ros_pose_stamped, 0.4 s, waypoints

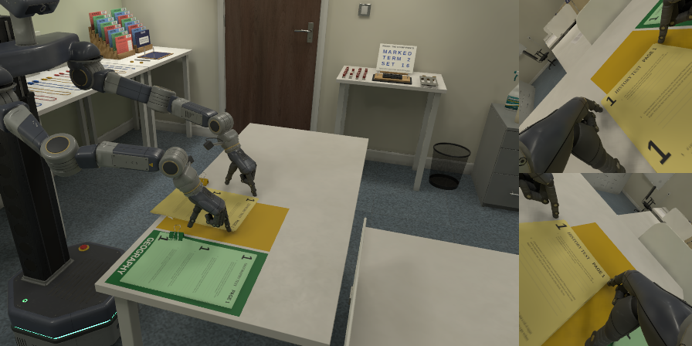R 735 -170 781, -10 -3 -99, 95 28 -10, 71, tips 15 -12 123, 15 104 124, 6 44 74, -9 40 66, -21 39 60. L 740 95 775, -9 3 -100, -96 27 9, 72, tips 15 12 123, 14 -107 123, 6 -43 74, -10 -40 66, -21 -39 60. Base. Camera 1155 -1128 1490, -24 86 -45, 96 29 3
right_pose: {position: {x: 0.7345, y: -0.1697, z: 0.7805}, orientation: {x: -0.598, y: -0.800, z: 0.041, w: 0.032}}
right_gripper: {position: 0.0711}
right_thumb: {thumb_x: 0.0155, thumb_y: -0.0122, thumb_z: 0.1230}
right_index: {index_x: 0.0154, index_y: 0.1043, index_z: 0.1242}
right_middle: {middle_x: 0.0063, middle_y: 0.0437, middle_z: 0.0740}
right_ring: {ring_x: -0.0095, ring_y: 0.0401, ring_z: 0.0661}
right_little: {little_x: -0.0209, little_y: 0.0389, little_z: 0.0597}
left_pose: {position: {x: 0.7399, y: 0.0955, z: 0.7750}, orientation: {x: 0.602, y: -0.797, z: -0.037, w: 0.027}}
left_gripper: {position: 0.0721}
left_thumb: {thumb_x: 0.0147, thumb_y: 0.0122, thumb_z: 0.1229}
left_index: {index_x: 0.0142, index_y: -0.1066, index_z: 0.1230}
left_middle: {middle_x: 0.0061, middle_y: -0.0433, middle_z: 0.0745}
left_ring: {ring_x: -0.0099, ring_y: -0.0398, ring_z: 0.0658}
left_little: {little_x: -0.0213, little_y: -0.0390, little_z: 0.0596}
base: {forward: 0.0000, left: 0.0000, turn_left: 0.000}

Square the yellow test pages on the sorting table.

right_pose: {position: {x: 0.7354, y: -0.1691, z: 0.7757}, orientation: {x: -0.598, y: -0.800, z: 0.041, w: 0.032}}
right_gripper: {position: 0.0716}
right_thumb: {thumb_x: 0.0155, thumb_y: -0.0129, thumb_z: 0.1228}
right_index: {index_x: 0.0153, index_y: 0.1061, index_z: 0.1239}
right_middle: {middle_x: 0.0062, middle_y: 0.0442, middle_z: 0.0737}
right_ring: {ring_x: -0.0095, ring_y: 0.0403, ring_z: 0.0653}
right_little: {little_x: -0.0207, little_y: 0.0389, little_z: 0.0597}
left_pose: {position: {x: 0.7394, y: 0.0899, z: 0.7709}, orientation: {x: 0.602, y: -0.797, z: -0.041, w: 0.030}}
left_gripper: {position: 0.0719}
left_thumb: {thumb_x: 0.0147, thumb_y: 0.0116, thumb_z: 0.1234}
left_index: {index_x: 0.0161, index_y: -0.1050, index_z: 0.1233}
left_middle: {middle_x: 0.0063, middle_y: -0.0425, middle_z: 0.0737}
left_ring: {ring_x: -0.0100, ring_y: -0.0400, ring_z: 0.0650}
left_little: {little_x: -0.0211, little_y: -0.0391, little_z: 0.0596}
base: {forward: 0.0002, left: 0.0000, turn_left: 0.000}
